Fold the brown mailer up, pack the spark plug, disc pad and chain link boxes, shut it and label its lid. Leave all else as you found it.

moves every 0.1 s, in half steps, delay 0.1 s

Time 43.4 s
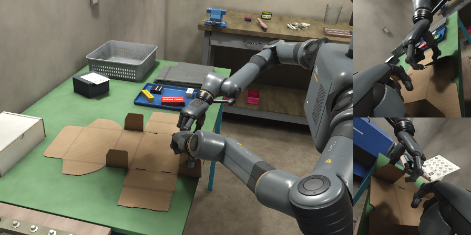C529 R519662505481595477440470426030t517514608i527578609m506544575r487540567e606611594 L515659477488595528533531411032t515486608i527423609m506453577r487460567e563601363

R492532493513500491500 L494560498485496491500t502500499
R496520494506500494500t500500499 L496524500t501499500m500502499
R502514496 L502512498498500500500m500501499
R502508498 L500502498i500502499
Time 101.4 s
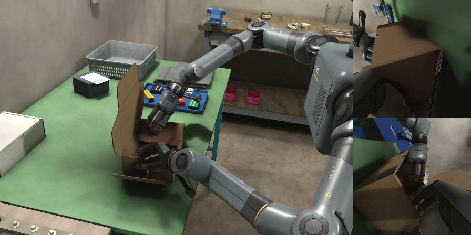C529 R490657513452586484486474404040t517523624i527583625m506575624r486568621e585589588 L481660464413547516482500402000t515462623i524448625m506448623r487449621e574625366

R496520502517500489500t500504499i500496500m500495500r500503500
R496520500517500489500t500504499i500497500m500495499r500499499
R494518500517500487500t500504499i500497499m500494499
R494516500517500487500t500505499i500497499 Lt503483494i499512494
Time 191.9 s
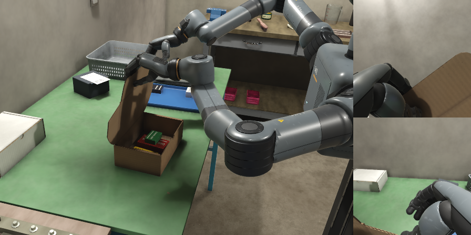C529 R485612549475582448410500543030t517524623i526570625m506570625r485570621e604553590 L474604494432570521567572479000t517465623i524447624m506448625r487447622e540594390

L517532493510500535500t503475489r501506497e513540487
L515538493512500535500m500510495r501507497e513546493
L508542495512500533500t504477490i499513494e510546501
L502548498512498531500t504479491m500512494r501508496e508544507
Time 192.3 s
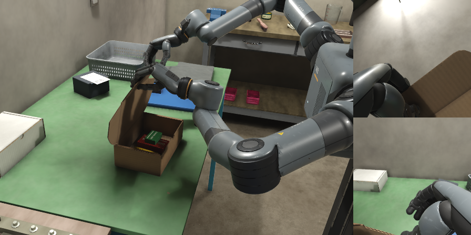C529 R485612549475582448410500543030t517524623i526570625m506570625r485570621e604552590 L478607493417550526547587484000t516460622i524447624m506447625r487445622e542600388

L496554500510498529500
L492556499510500529500t503479491i499513494m500511495r500506497
L490550501508500527500t503478490r500504498
L492534501505500514500
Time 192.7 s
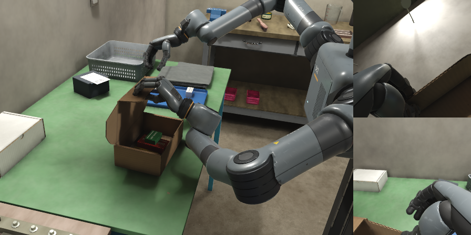C529 R485612549475582448410500543030t517524623i526570625m506570625r485570621e604552590 L479614493408526529525596492000t516462622i524447623m506447625r487447621e544608390

Lt504476489i499512495r500502499
hold
hold
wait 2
R496504502
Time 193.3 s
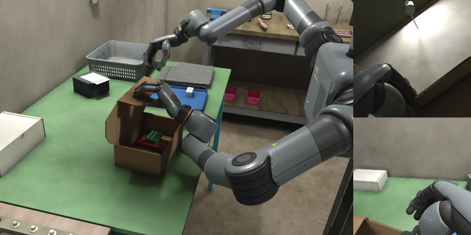C529 R485612549475582448410500543030t517524623i526570625m506570625r485570621e604552590 L478615493407521530520598493000t516462622i524447624m506446625r487446621e544611392

R494504502
R494504502
hold
hold
L494512500t503482492i499509496m500509496r500501500
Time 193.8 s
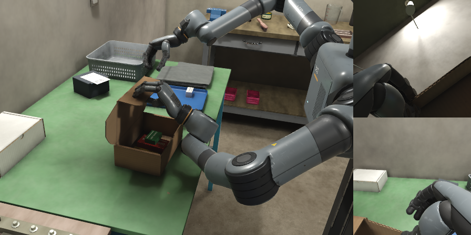C529 R485612549475582448410500543030t517524623i526570625m506570625r485570621e603552590 L478615493407521530520598493000t516462622i524447624m506446625r487446621e544611392

R496504500 L496508500499500492500t501494498i500503499m500503499
L496502500497498488500t500501500i500499500m500499500r500499500
R496504498 L496498500495498484500t500501500i500499500m500499500r500499500
L500490498495500480500t500502500i500498500m500498500r500498500
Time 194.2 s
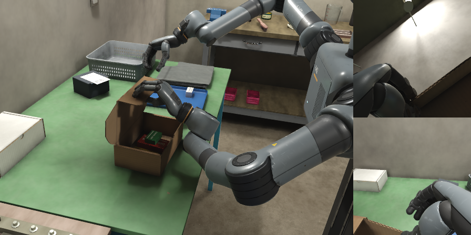C529 R484613549475582448410500543030t517524623i526570625m506570625r485570621e603552590 L478614493408528529526596492002t516463623i524445624m506444626r487445621e544610390

R498502498 L508482497494500477500t500502500i500498500m500498500r500498499e499474482
L525472490492500471500t500506500i501495500m500493500r500496500
R500502500 L539462481490502467500t500511501i501488500m500487499r499490499
R500502498 L533460460494508468500t500511501i501487500m500488498r498483500
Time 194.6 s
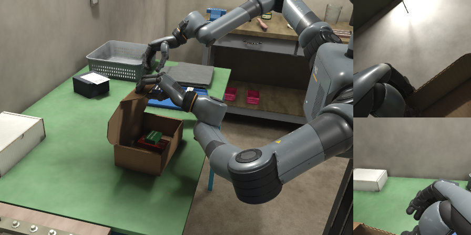C529 R484613549476582448410500543030t517524623i526570625m506570625r485570621e603553589 L484609491416548527545588486014t516469623i525439624m506437626r486439621e545603385

L516466441498512468500i501491500m500492499r499485499
R500502496 L503472434502514466500r499493499e550434423
L494478437504514466500r500501500e553430432
L486484449506512466500m500501500r500504500
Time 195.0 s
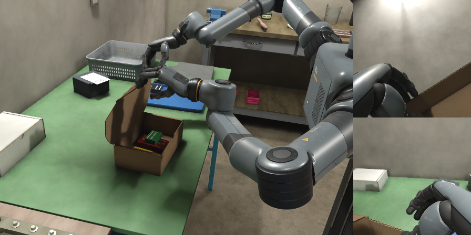C529 R484613548476582448410500543030t517524623i526570625m506570625r485570621e602553589 L486604479432565534563576482030t516476624i526430624m506429625r485426620e552594372

R498502502 L475492458506508466500
R498502500 L465498463506504466500
R498504498 L456504467509504465500
L452508469509502465500
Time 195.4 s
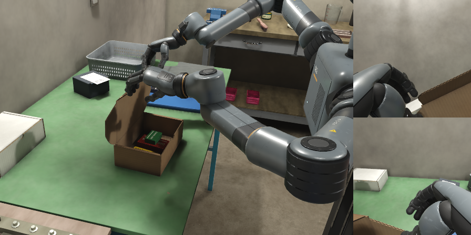C529 R484614548476582448410500543030t517524623i526570625m506570625r485570621e602553589 L479603470456579542581556481030t516477624i526430624m506430624r485430621e561581363

R500502500 L452510471509502465500
R500502500 L452510473509502465500
R500502500 L450508472509500465500
R500502498 L450510472509500465500
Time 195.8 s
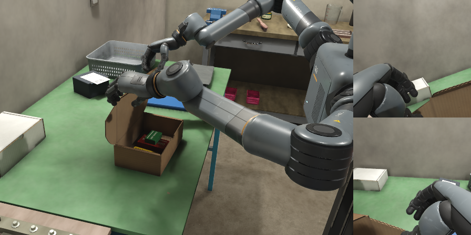C529 R484614547475582448410500543030t517524623i526570625m506570625r485570621e602553589 L470605464476585548592536483030t516477624i526430624m506430624r485430621e561577365

R500504498 L452512471509500465500e480474523
L452514473509500465500e474480528
R500502500 L455516479508502467500e470492532
R498502498 L470538500508502472500e468508532
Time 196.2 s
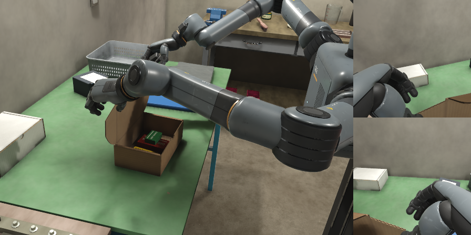C529 R484615547475582448410500543030t517524623i526570625m506570625r485570621e601553589 L460608458499584554598512484030t516477624i526430624m506430624r485430621e556572370

R498502498 L481554519505502480500
L491540515503500488500
L498512506
hold
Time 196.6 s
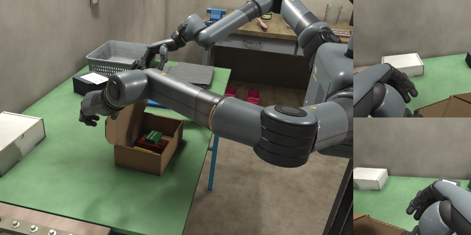C529 R483615547476582448410500543030t517524623i526570625m506570625r485570621e601553589 L456616461510582557599499483030t516477624i526430624m506430624r485430621e550574376

hold
hold
hold
R500500500
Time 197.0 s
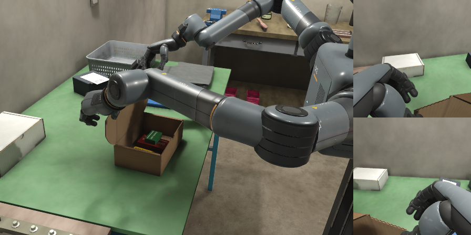C529 R483615547476582448410500543030t517524623i526570625m506570625r485570621e601553589 L457616461510582557599500483030t516477624i526430624m506430624r485430621e550574376

R504498500
hold
hold
hold
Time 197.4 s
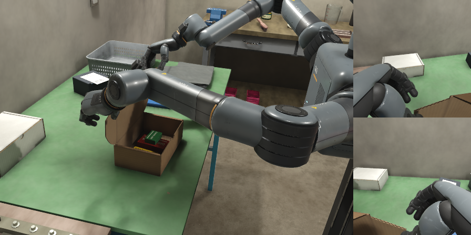C529 R484615547475582448410500543030t517524623i526570625m506570625r485570621e602553589 L457616461510582557599500483030t516477624i526430624m506430624r485430621e550574376

hold
R493522485t500505500i499495500m500494500r500495500 L505522512t501495500i500503500m500505500r500504500
R488542471 L510542523
R488542473i499494500m500494500r500495500 L508542525t500495500i500504500m500505500r500504500
R489528483t500504500i499494500m500494500r500495500 L503530520t500496500i500503500m500505500r500504500
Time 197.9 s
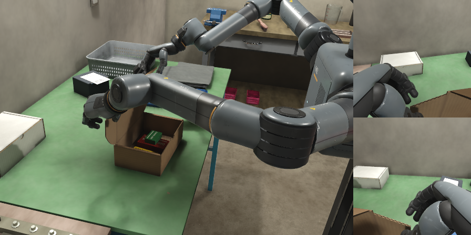C529 R483620544476582448410500543023t517527624i525567625m506566625r486567621e598555589 L458620463510582557599500484024t517473624i525432624m506434625r486432621e549576376

R495516490t500504500i499494500m500494500r500495500 L503516512t500496500i500503500m500505500r500504500
R498508494i499494500m500494500r500495500 L504508506t500496500i500503500m500505500r500504500
R500504496t500504500i499494500m500494500r500495500 Lt500496500i500503500m500505500r500504500
Rt500504500i499494500m500494500r500495500 L500502502t500496500i500504500m500505500r500504500
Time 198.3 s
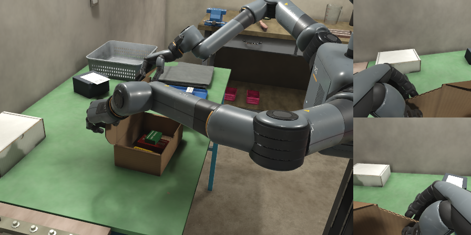C529 R481624541476582448410500543010t517532624i525559625m506559625r486561621e595558589 L458625466510582557599500483013t517468624i525436624m506440625r486438621e548578377

Rt500504500i499494499m500494499r500495500 L500502500t500496500m500503500r500504500
Rt500504500i500495499m500495499r500494500 Lt500496500i500504500m500499500r500504500
Rt500504499m500498499r501492500 Lt500496500i500504500r500504500
R502500498500502500500t501514495i499493497m500496498r501493500 L502500500500496500500t500495500r500504500
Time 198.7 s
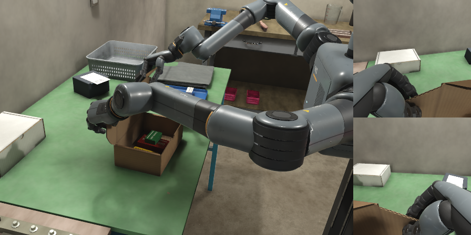C529 R481624541476582448410500543002t517535624i524552624m506553625r487554621e595558589 L458625466510582557599500483006t517463624i525440624m506442625r486442621e548578377

R512502495500514500500t503523490i499488494m500493496 L508502499500484500500t500495500i500504500r500499500
R521502491500528500500t503525489i499487494m500492496e509508509 L518502497500470500500t500501500i500504501
R521502489500536500500i499487494m500491496r500494497 L522500498500464500500i500504500
R515502489500538500500 L518500499500464500500t500497499i500501499m500501499
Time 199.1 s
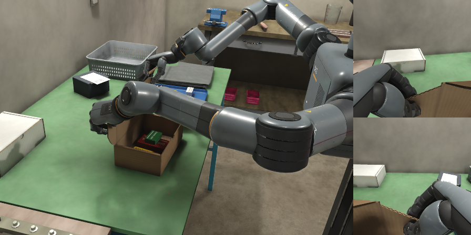C529 R483625540468582452417500555000t517538623i524550624m506553625r487551622e596560590 L461625466501582557600500499002t517461624i524444625m506441625r486441621e550578374

R511502489500536500500r501493496 L514500503500464500500t501486496i500505497m500504498r500502499e502508496
R511502489500536500500 L514500505500464500500t503477491i499509495m500507497r500503499e498506502
R511502487498538500500 L518500505502464500500t504472487i499514494m500509496r500505498e496504506
R511502485498538500500 L520500507502462500500t504474488e491506509
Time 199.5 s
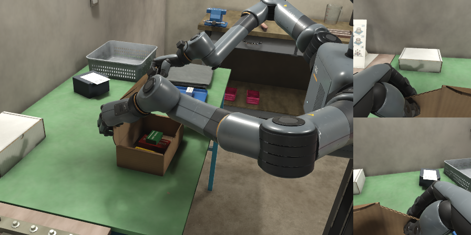C529 R486625538456582463435499576000t516537623i524550623m506553625r487551622e593560588 L463626466485582555597500526000t516459623i524446624m506441624r486439621e551579374

R511502481498536498500 L519500509500462500500
R510502479500536498500 L517502511500464500500
R510504475500532500500e458490467 L521502516502468500500
R510504471500528500500 L523502520502472498500
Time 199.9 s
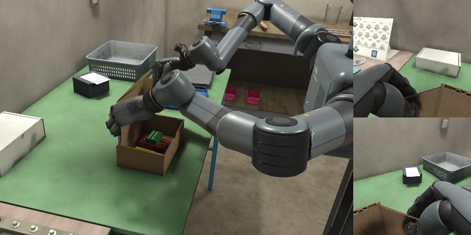C529 R488625535447582477459499591000t516538623i524551624m506553625r487550621e585559583 L467626467470582549586501551000t516458623i524446624m506442624r486440621e547581378

R506504468498524498500t504523490r500496498 L522502524500476498500
R502504468498520498500 L520502527500482498500
R500504478i499485493r500499500 L515502521500490498500t504476489i499516493m500507497
hold
